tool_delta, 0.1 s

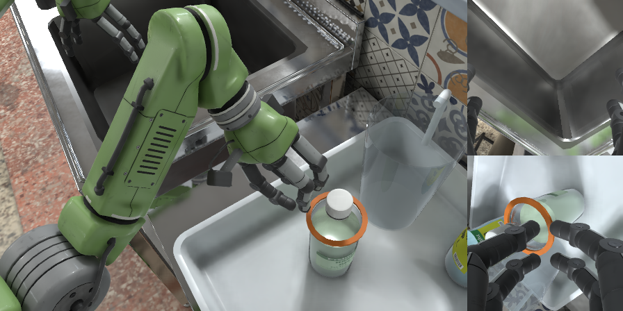R 28 497 279, 45 85 -27, -73 53 43, 8, tips 19 -12 146, 18 12 147, -18 13 146, -18 -13 146. L -334 521 659, 0 100 0, 96 0 -27, 126, tips 18 74 147, 18 -74 147, -18 -74 147, -18 74 147. Camera 692, -11 81 57, 99 13 0

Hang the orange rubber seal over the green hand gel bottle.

R500492474500500500501t500500500i500500500m500500500r500500500 L500500500500500500500
